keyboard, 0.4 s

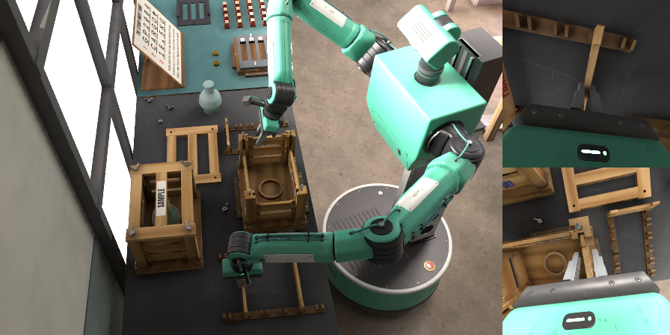R 5 1302 1187, -34 94 -3, -9 0 100, 24. L -48 1432 718, -1 100 0, -100 -1 -10, 8. Base. Camera 1472, -1 77 63, 100 2 0

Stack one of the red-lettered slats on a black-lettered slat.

R> a19 r35 w16 q10 L> d1 r54 s1 x8
